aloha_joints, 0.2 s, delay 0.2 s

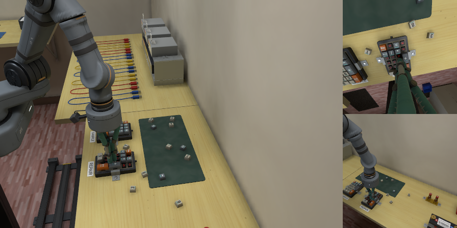R joints -31 65 26 135 -6 22 -71, 416 -69 41, 1 -1 -100, 53 -85 1, 2. Torso joints 775. Base. Camera 486 -831 687, 14 83 -54, 98 -18 -1
[-0.547, 1.141, 0.450, 2.348, -0.102, 0.389, -1.244, 0.02, 0.775, 0.000, 0.000, 0.000]

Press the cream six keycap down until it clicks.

[-0.541, 1.133, 0.434, 2.350, -0.104, 0.412, -1.251, 0.02, 0.774, 0.000, 0.000, 0.000]
